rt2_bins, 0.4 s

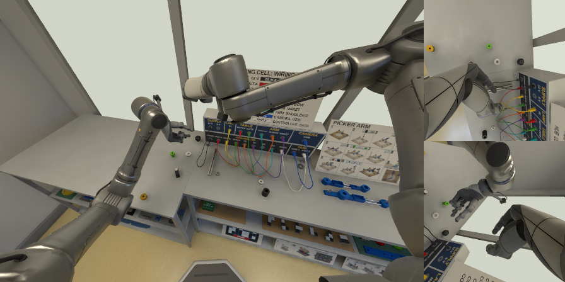R 629 20 1241, 74 -17 -65, 24 97 2, 16, tips 15 28 134, 16 73 136, 7 47 80, -11 44 71. L 654 88 1061, 30 -86 -42, -7 -46 89, 16, tips 15 -28 134, 17 -73 136, 6 -46 80, -11 -44 71. Base. Camera 139 -3 1501, 72 -2 -70, -3 -100 0

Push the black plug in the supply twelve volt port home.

0 128 128 128 128 128 128 215 128 128 128 128 128 128 128 128 128 128 128 128 127 128 128 128 128 128 216 128 128 128 128 128 128 128 128 128 128 128 128 128 128 128
